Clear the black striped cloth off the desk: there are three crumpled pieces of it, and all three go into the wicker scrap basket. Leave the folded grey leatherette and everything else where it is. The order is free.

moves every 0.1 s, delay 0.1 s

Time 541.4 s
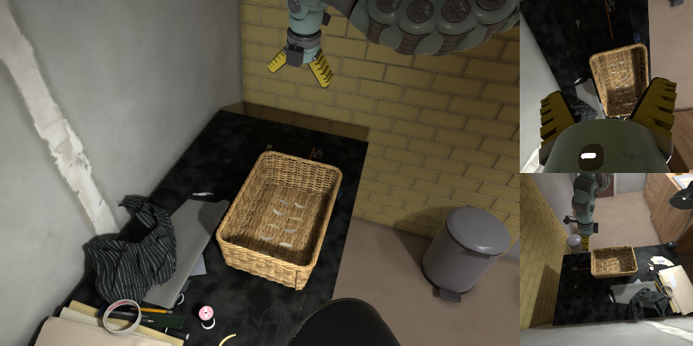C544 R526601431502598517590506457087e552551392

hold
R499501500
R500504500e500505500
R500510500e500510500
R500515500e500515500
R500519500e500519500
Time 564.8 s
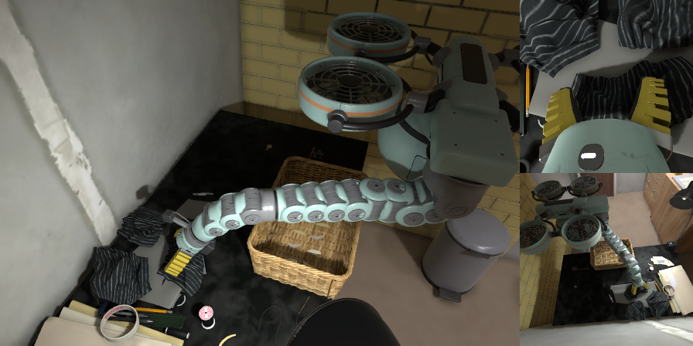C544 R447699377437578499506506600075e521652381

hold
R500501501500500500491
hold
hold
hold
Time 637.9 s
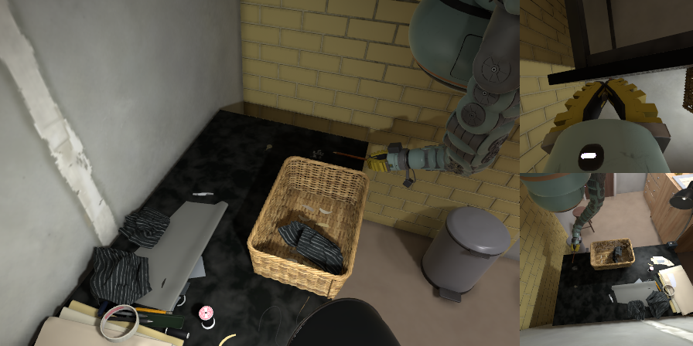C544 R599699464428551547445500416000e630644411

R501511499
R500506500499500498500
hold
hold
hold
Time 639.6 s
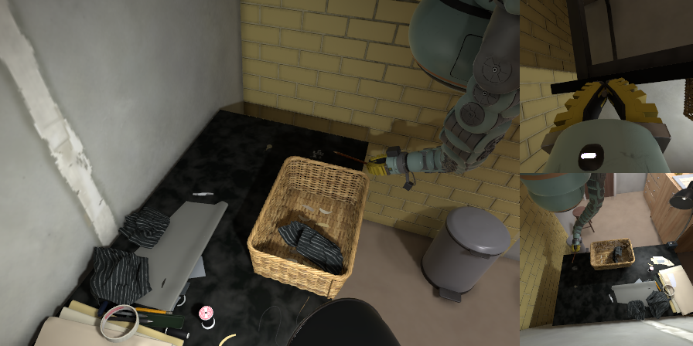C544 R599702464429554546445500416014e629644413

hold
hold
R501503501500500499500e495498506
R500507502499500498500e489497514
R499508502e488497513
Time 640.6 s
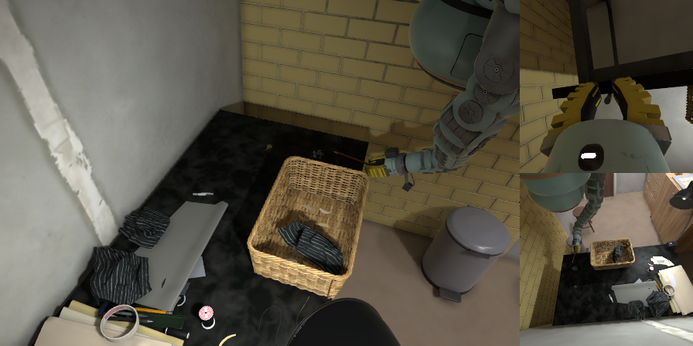C544 R599705465430556546445500416019e626644417

hold
R499500501
R498500501500500500481
R499501500
hold
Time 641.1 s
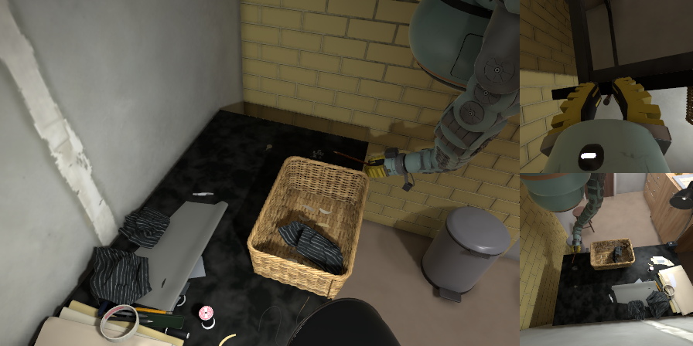C544 R599705464431556545445500416019e626644416

hold
hold
hold
hold
hold
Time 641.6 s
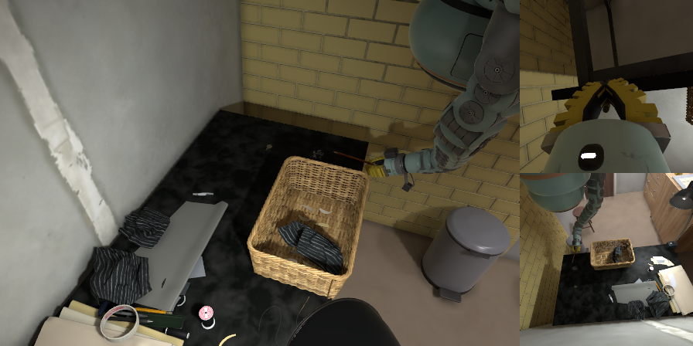C544 R599705464431556545445500416000e626644417

hold
hold
R500500500500500500511
hold
hold
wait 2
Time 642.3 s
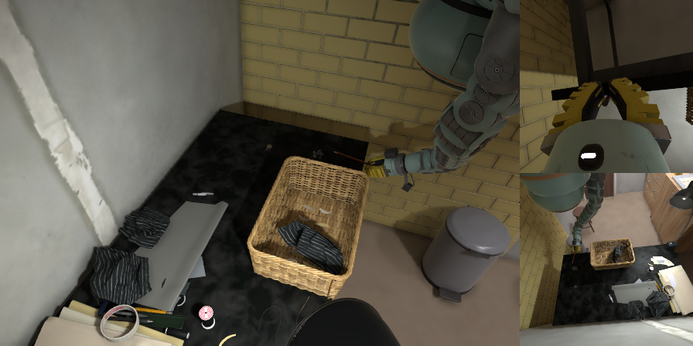C544 R599705464431557545445500416019e626644417

hold
R501500500499500498500
R500498500497500496500
R499496499496500494500
hold
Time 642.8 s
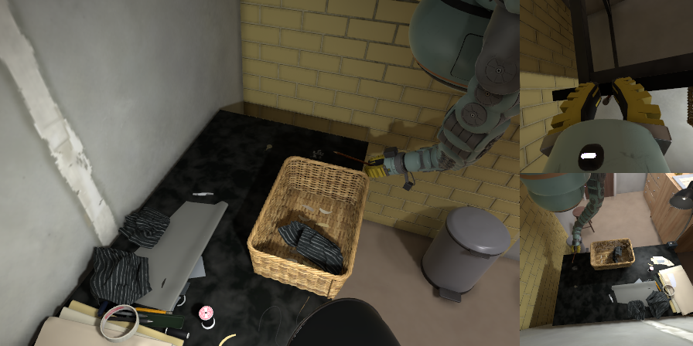C544 R599704464434561543445500416019e628643413

hold
R500500500500500500500
hold
R500500500
hold
R500500501
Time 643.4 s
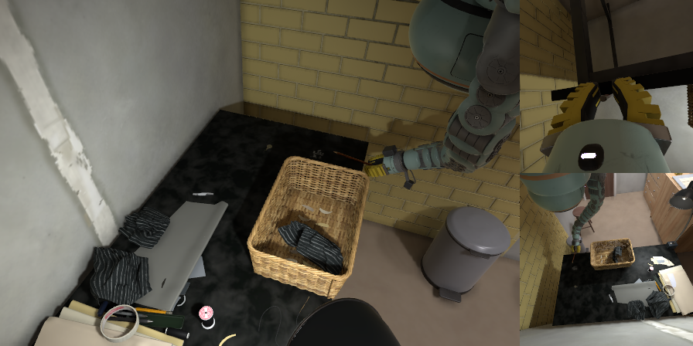C544 R599704464435563542445500416019e629643413

R501500501500500500488
hold
hold
hold
hold
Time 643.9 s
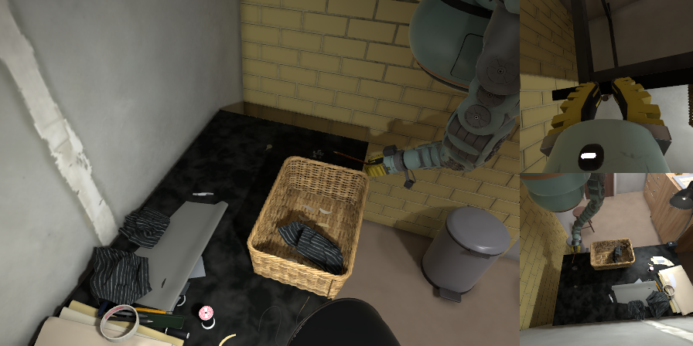C544 R599704465435563542445500416012e629643413

hold
hold
hold
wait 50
R500497501
R499493501
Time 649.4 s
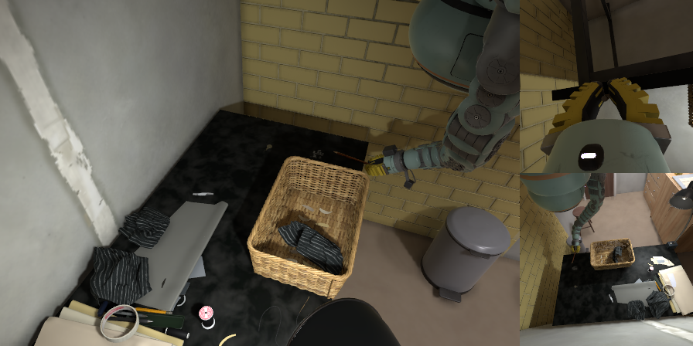C544 R599704465435563542445500416008e629643413

R499491500
R500492500
R500492500
R499493500
hold
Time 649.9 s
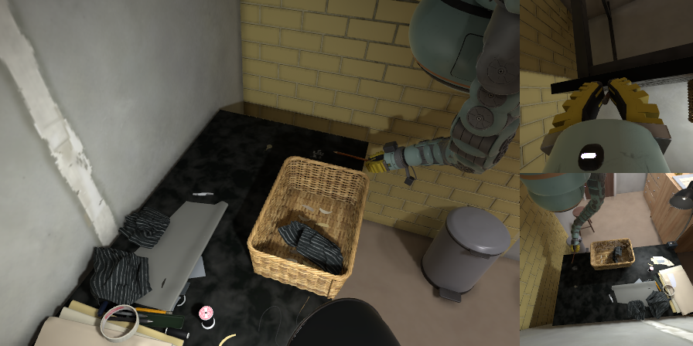C544 R599700465435563542445500416008e633641411

R499497501
hold
R500499500
hold
hold
R501505501
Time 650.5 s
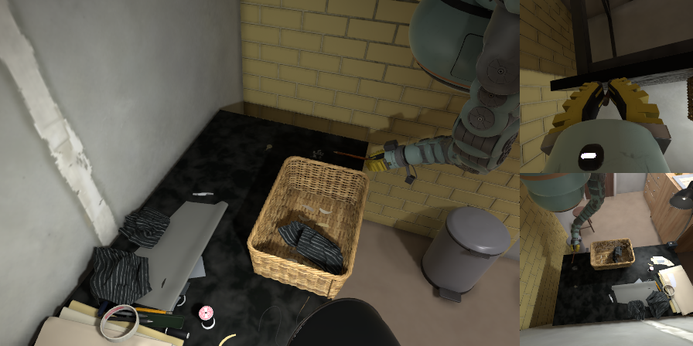C544 R599699465435563542445500416008e633641411

R501510500
R501513500
R502513499500500499508
R501508500
R500503500
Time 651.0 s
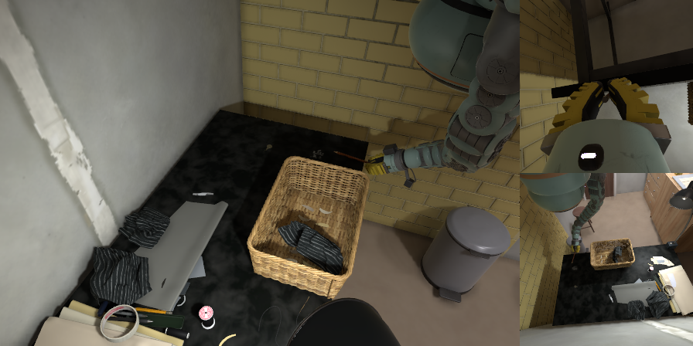C544 R599704465435563543445500416008e629643413

hold
hold
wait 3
R500500500500500500482
hold
hold
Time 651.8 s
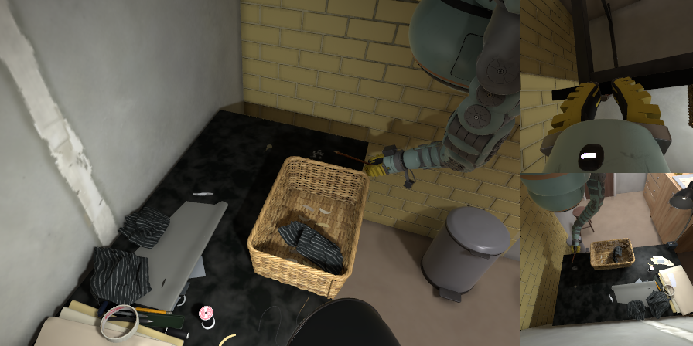C544 R599704465435563542446500416018e629643413

hold
hold
hold
hold
hold
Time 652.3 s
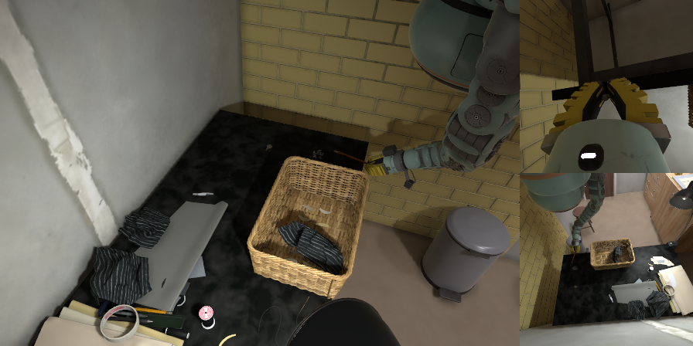C544 R599704465435563542446500416005e629643413

hold
hold
R500495501
R499489501
R499486501
